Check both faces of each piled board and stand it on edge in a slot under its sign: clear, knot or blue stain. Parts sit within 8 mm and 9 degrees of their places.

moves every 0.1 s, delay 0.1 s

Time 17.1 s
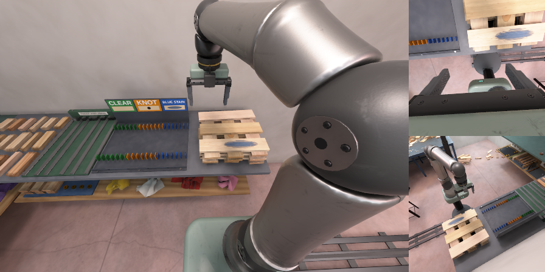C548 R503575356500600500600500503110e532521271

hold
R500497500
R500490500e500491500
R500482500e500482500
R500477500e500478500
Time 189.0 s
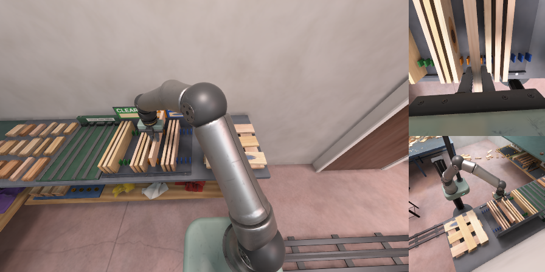C548 R435642370493600500600507504015e499546314

R470525512
R489538510
R500538507
R502532504
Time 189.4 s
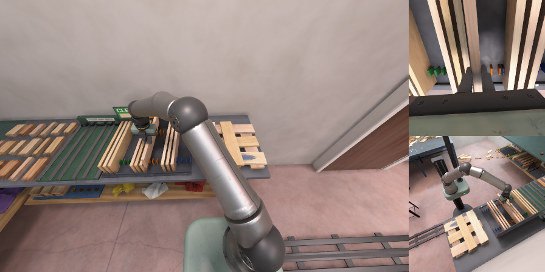C548 R421655375491600500600509504015e489559320

R501525503
R500521503
R499516502501500499500
R499512500501500497500
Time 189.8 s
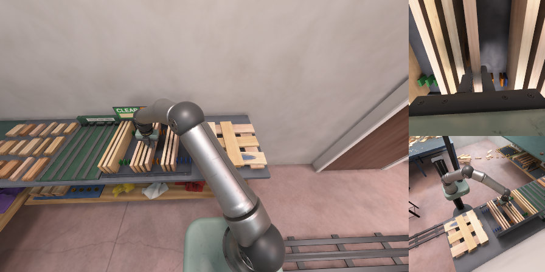C548 R421666376491600500600509503015e487565323

R499508500501500497500
R499506500
R500504501500500499500
hold
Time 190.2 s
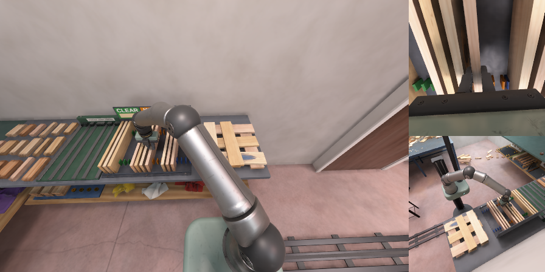C548 R420668376494600501600506503015e484567324

hold
hold
R500504500500500500510
R500504500500500500506
hold
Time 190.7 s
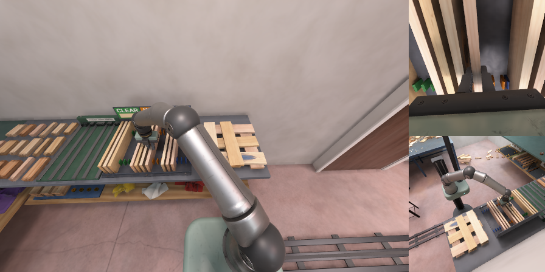C548 R420668377495600501600505503017e484568324

hold
R500498500
R500496500
R501488500
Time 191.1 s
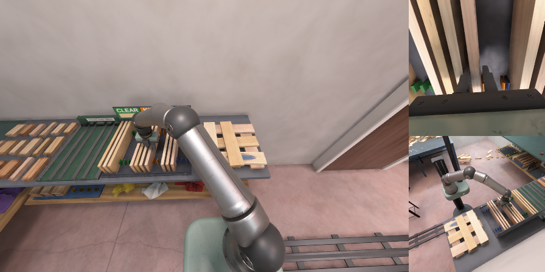C548 R420669376495600501600505503021e484568324

R501476500
R512473502499500503540e520481501
R531479505497499508540e539475507
R546486509496499512540
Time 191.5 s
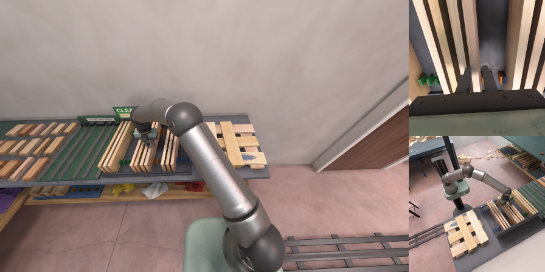C548 R423661377493600500600507503033e488563323

R550491507496498513534
R550495505497498513500
R550496505497499513500
R550496505497499513500
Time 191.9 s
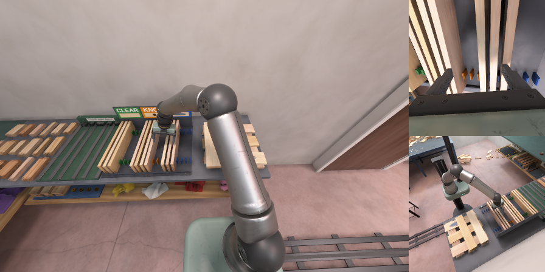C548 R443656380474597495596526505096e511552326

R549496504497499513500
R549496503498499513500
R548496503498499513500
R549497503498499513500
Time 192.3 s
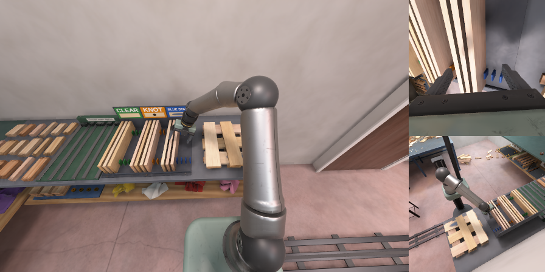C548 R462655381458590492590542505096e535549328

R550497503498500513500
R551496502499500513500
R551497501499500514500e557515493
R552497500499500514500e556518491
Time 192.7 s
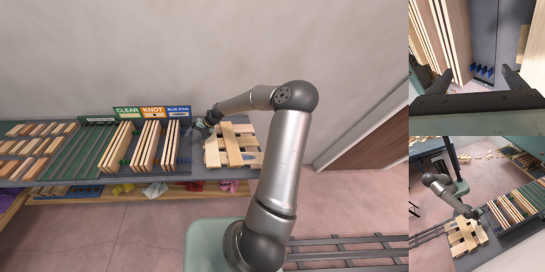C548 R484653382441580490580559505096e560552326

R552497501499500514500e552519489
R551497501500500514500e548521488
R551498500500501514500e545523486
R552499499499501514500
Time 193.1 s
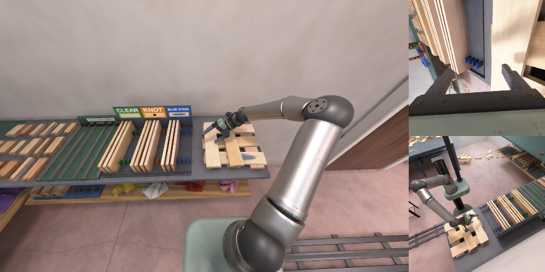C548 R509652382424564490564577505096e583561321

R552499499499501514500
R552500499500502515500
R552501498500503515500
R551504497500503515500
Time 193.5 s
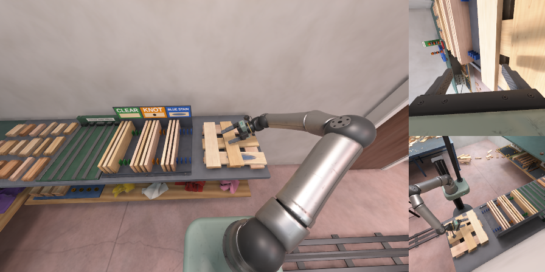C548 R530651382413548491548587503096e600572314

R549506496500503514500
R543507496500503513500
R533507497500502511500
R522507498500502508500
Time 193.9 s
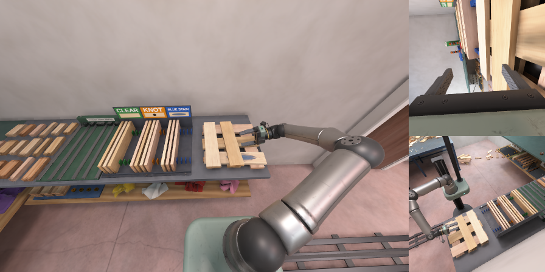C548 R554653380403526496526597502096e612586308

R513505498500501504500
R506502499500501502500
R502501500
hold
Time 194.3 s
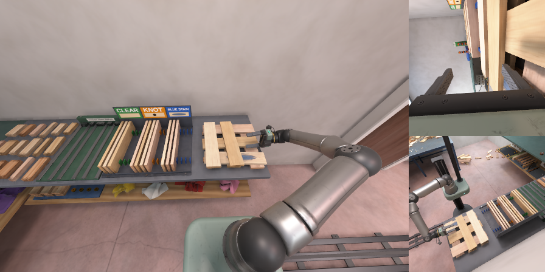C548 R561655379402518498518598502096e615593307

hold
R499500500
R498502500
R497505500
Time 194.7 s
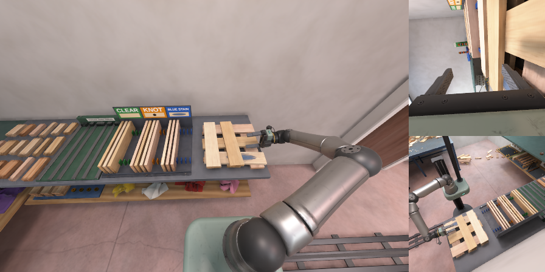C548 R561655379402518498518598502096e615593307

R493512500
R485519499
R478518499
R476510499e499506504
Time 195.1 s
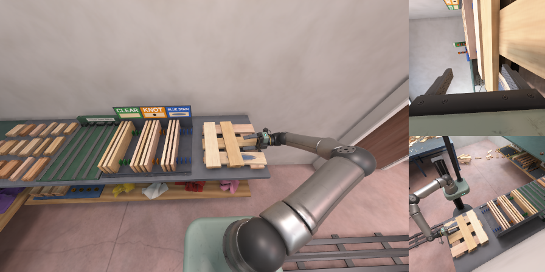C548 R556662379402518498518598501096e615595308

R478503500
R482501500
R487500500
R492500500
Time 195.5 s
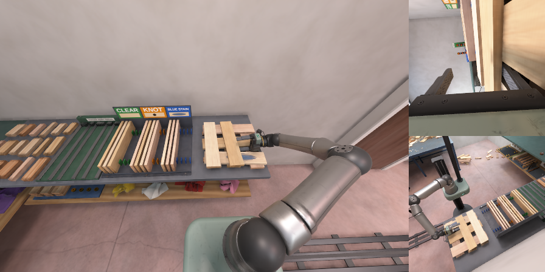C548 R547663379402518498518598502096e614596310

R496500500
hold
hold
R500500500500500500460
hold
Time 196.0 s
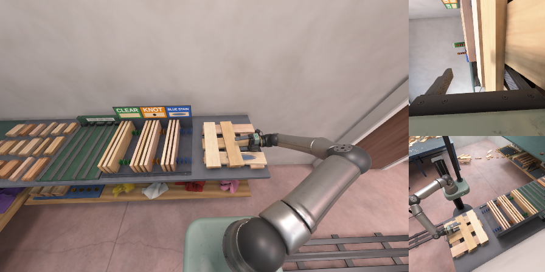C548 R545663379402518498518598502096e614596310

hold
hold
R500500500500500499489
R501501500501504496500
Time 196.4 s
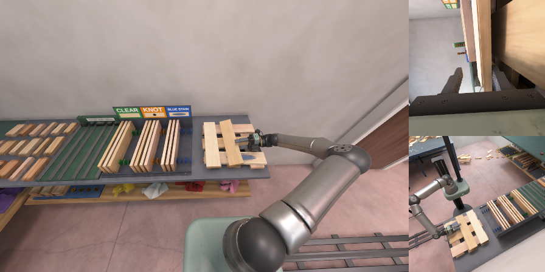C548 R545663379402518498518598502056e614596310

R501503501502508492490
R501504501503510490500
R500505501504510490489
R501504501504510491500
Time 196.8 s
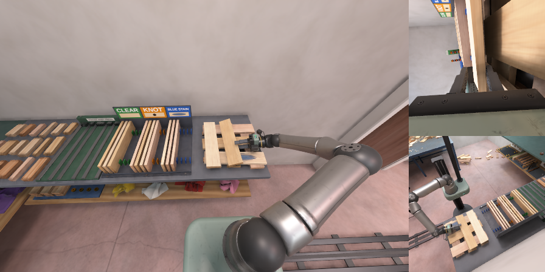C548 R546664379404528508528596502035e615590306

R501503501504509491500
R501502500503505494500
R500501500501502498500
hold
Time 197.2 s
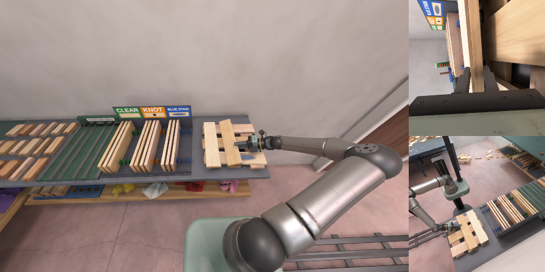C548 R546666380410538522540592503024e615584301

R500500500
R500500500500500500476
hold
hold
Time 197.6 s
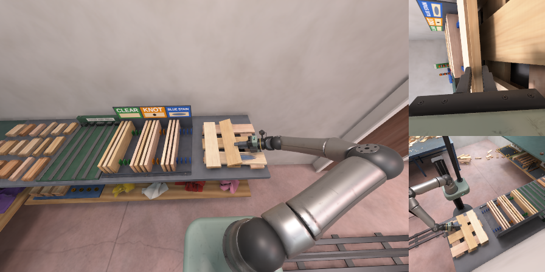C548 R546666380410538522540592503016e615584301

hold
hold
hold
R500498500500500497500
R499495500501500494500
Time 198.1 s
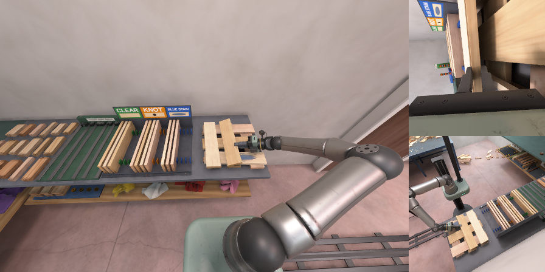C548 R546666380410538522539592503015e616584301

R496489500501500489500
R494484500501500486500
R490481499502499484500
R487481499503499483500
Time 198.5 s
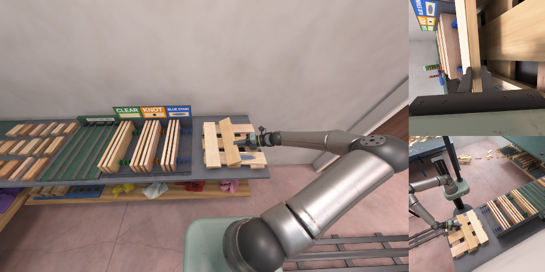C548 R544662380417551523553585503015e610572301

R482482500503499482500
R479484499502500482500
R475487499502500482500
R472488499502499482500
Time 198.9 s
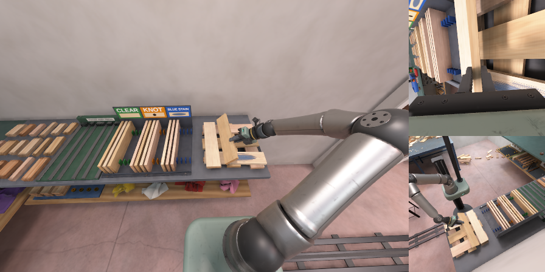C548 R537654379434571524574567505015e593552301

R469490500502499482500
R468492499502500482500
R470494499502500485500
R473496499501499487500
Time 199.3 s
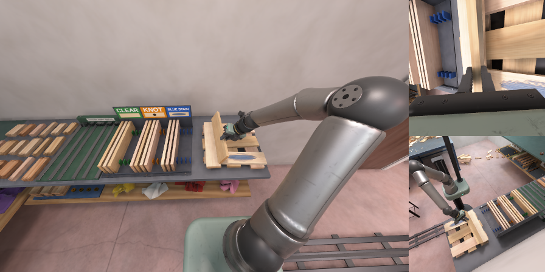C548 R524650379456586526590543507015e567536302

R477497500501500488500
R477497500502500490500
R479498500502499491500
R480499500501500490500
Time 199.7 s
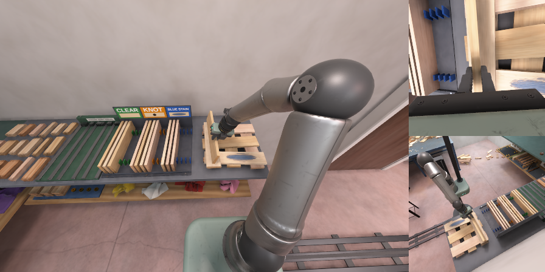C548 R513649379473592527596526507015e548531302

R480499500501500490500
R480498499501499491500
R482499499501500491500
R483499500502500491500
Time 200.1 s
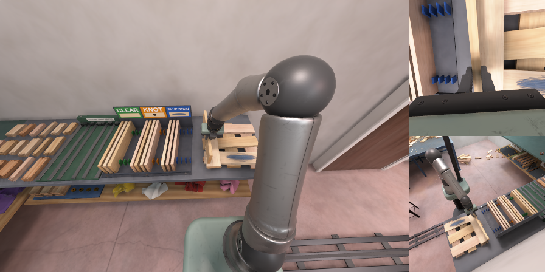C548 R504649379486595527599512508015e533530301

R487499500502500492500
R492499500501500495500
hold
hold
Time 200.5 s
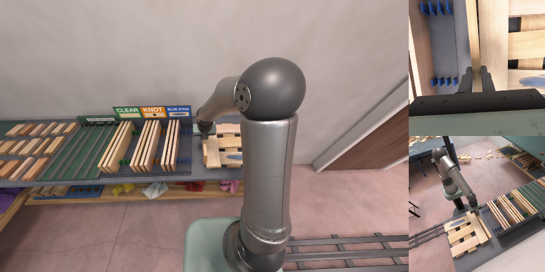C548 R499648379497596529600500508015e524530300

R500499500501500500500
hold
hold
R493498497499500500500
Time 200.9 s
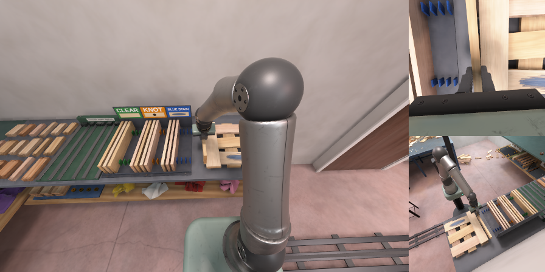C548 R498648379498596529600500508015e523530300

R484496493499501501500
R471495488499501503500
R461495484499501504500
R453494487499501504500
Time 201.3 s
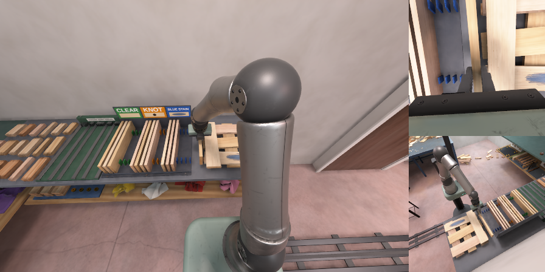C548 R493647377497596528600501507015e522530299

R448493493500501504500
R450494502501502504500
R456499509501502504500
R473517511
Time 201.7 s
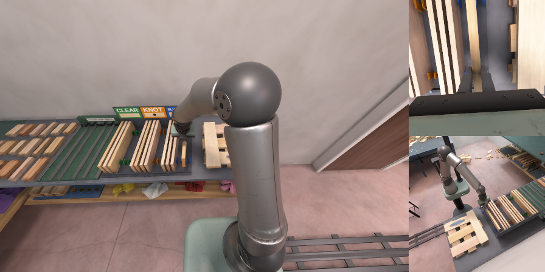C548 R470645373492596527600508504015e514532299

R491533509
R500536507
R501531504
R501524503
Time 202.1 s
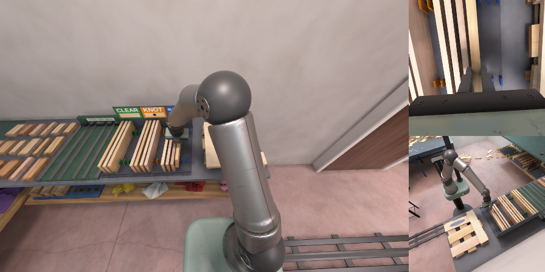C548 R463656377490596527599510503015e507538307

R500519502
R499515501501500498500
R499512500501500497500
R499508500501500497500
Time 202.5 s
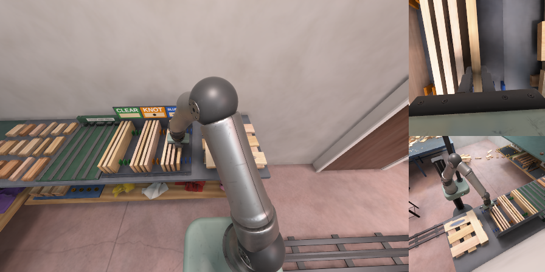C548 R463666378491596527600509503015e503543311

R500505500
R500503500
R500503500
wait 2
R500504500499500500510
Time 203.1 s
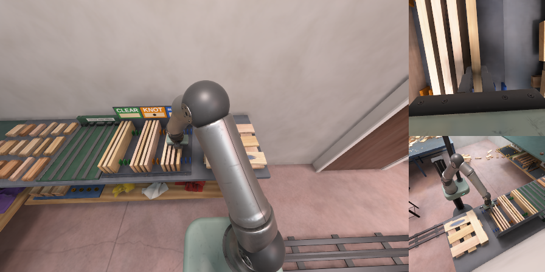C548 R462667378494596528600506503015e500544311

R500504500499500500506
hold
hold
R500498499
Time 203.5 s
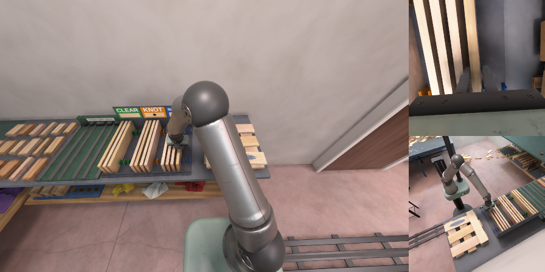C548 R462668378494596527600506503021e500545312

R500495500
R500487500
R500476500
R503473501498499503500
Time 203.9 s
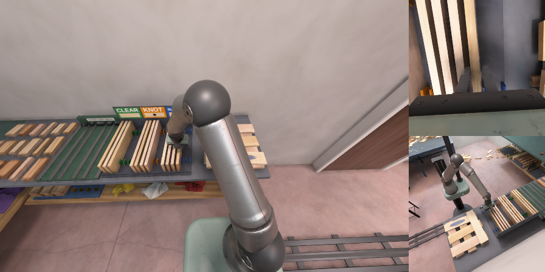C548 R462666378494596527600506503021e501543311

R509479503495499507500
R515487505492498509540
R516492504492498511540
R516495504493498512540
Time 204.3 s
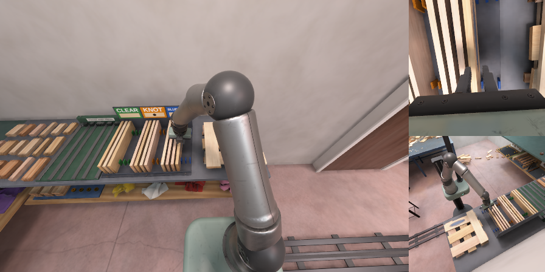C548 R466657379485597521599514504021e513539312

R518496504494498512540
R520497503494498513535
R521497502494498514500e550509514
R523497503494498514500e553512513
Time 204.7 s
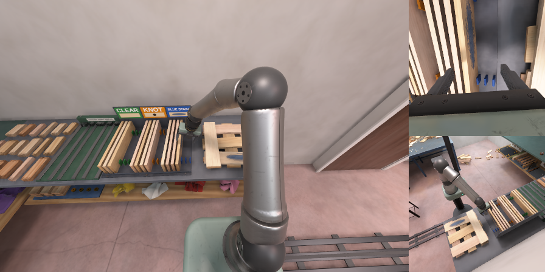C548 R474655380467594511594533505096e532540318

R525498503494499515500
R527498502495499516500
R530497502495498517500
R532497502496498518500
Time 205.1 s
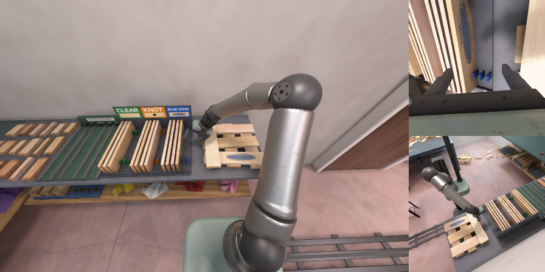C548 R484653381447585503585553504096e555547322

R533498502496499519500
R534498500497499519500
R535499500498499519500
R535500499499500519500
